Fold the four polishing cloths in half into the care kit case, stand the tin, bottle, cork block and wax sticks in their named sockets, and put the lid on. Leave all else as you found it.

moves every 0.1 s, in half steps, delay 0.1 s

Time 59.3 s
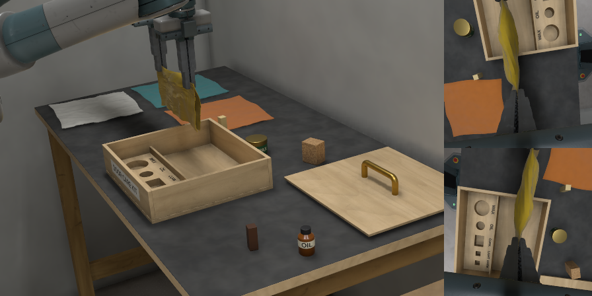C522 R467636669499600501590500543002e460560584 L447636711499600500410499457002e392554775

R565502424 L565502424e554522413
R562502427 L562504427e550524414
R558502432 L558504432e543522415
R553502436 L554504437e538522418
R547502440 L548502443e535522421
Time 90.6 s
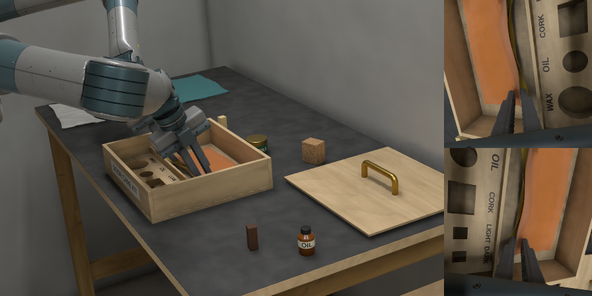C522 R473682632534593516584463540011e443592541 L453682674534593516416537460008e414575735

R497498501500500500509 L497498501500500500509
hold
hold
hold
R496496499 L496496501
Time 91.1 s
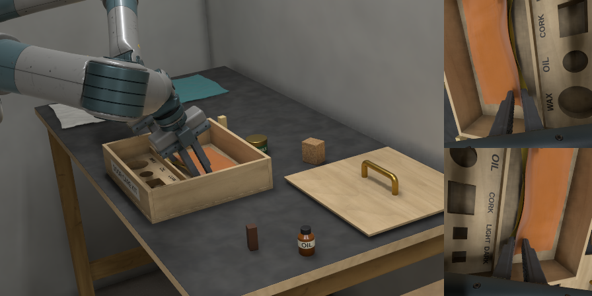C522 R473682632534593516584463540016e443592541 L453682674533593516416537460016e414575735

R494492498e499492497 L494492500
R491486497 L490486499
R487478495 L487478495
R483474494500500500503 L483474494500500500503
R485470495 L485470495
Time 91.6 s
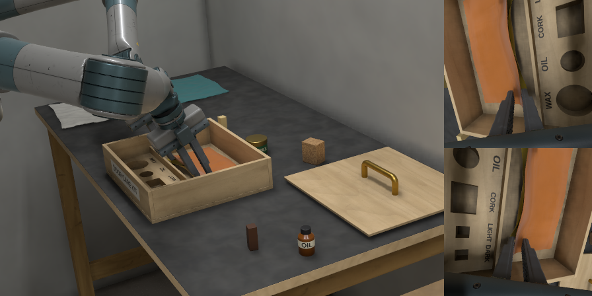C522 R472680631534593516584463540016e442591540 L452680674534593516416537460016e414574735

R489466496499500502503 L488466498500500500504
R494460500499500504500 L494460500499500504500
R497454503495500507504 L496454501495500509504
R497450503493500513500 L497450503493500514500
R498446506491500518504 L498446506492500516504
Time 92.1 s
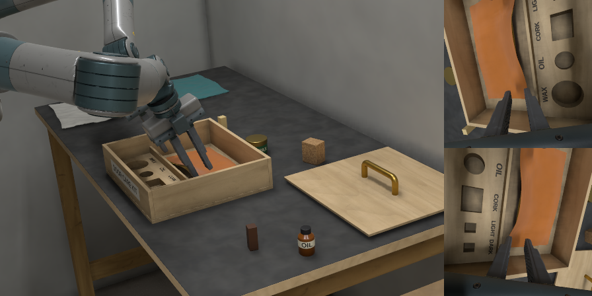C522 R471673630532594516584465540026e440589538 L450673673532594515416535460026e412569736

R498444506491500520500e517464523 L498444506491500518500
R499444508491500520507e521460531 L499446508491500518507
R502446513491500518500 L502446513491500520500
R505446523491500518508 L505448523491500520508e487488536
R509446535491500520500 L509446533491500520500e488492540
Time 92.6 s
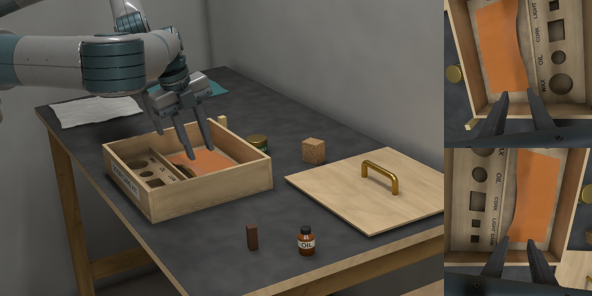C522 R471662631519598509588479542037e444581543 L450662674519598509412521458037e410566743

R511446540489500519507 L512448538491500520507e488496540
R512450543489500519500 L512450543491500518500
R511456540492500516508 L513456541492500516508
R509462535493500514500 L511464536493500514500
R506472524 L506474524
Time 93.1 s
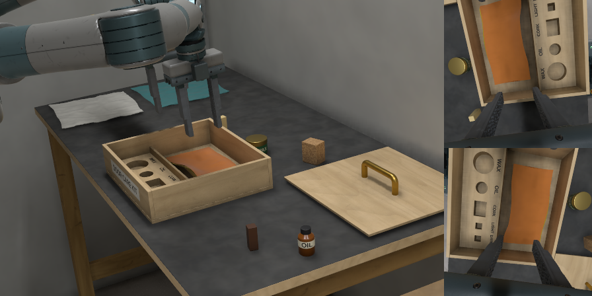C522 R474651639504600502590495543060e452573556 L453651682504600502410505457060e407564752

R502484513498500506500 L502484513498500506500
hold
R497498501500500500500 L497496501
hold
hold
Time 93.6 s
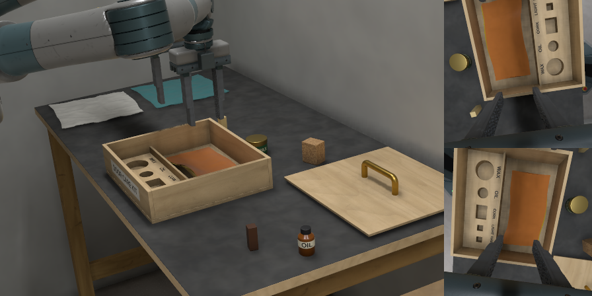C522 R475648642500600500590500543060e454571560 L454648685500600500410500457060e406565754

B499500503
B498499513
B495498526
B493496540
B490495553
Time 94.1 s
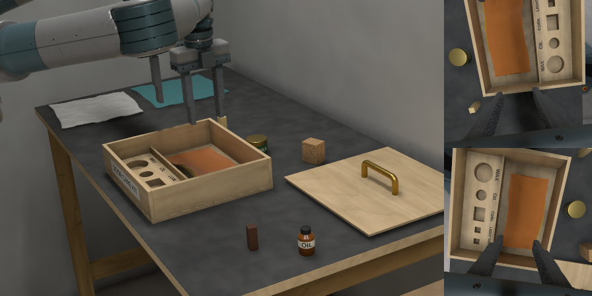C522 R475648647500600500589500546060e457571564 L453648689500600500411500454060e402564756

B489494563
B487494571
B486493576
B486492579
B486492578
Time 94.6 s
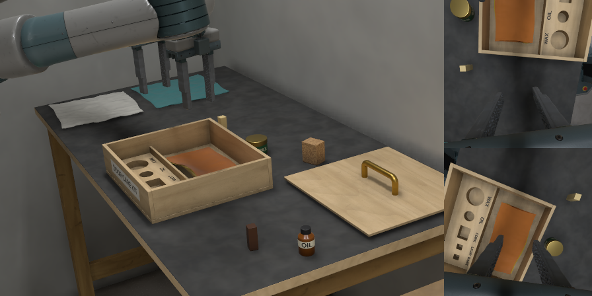C522 R469648677500600500576500565060e470571592 L438648713500600500424500435060e374564767

B487493575
B487494569
B489494561
B491495550
B494497538
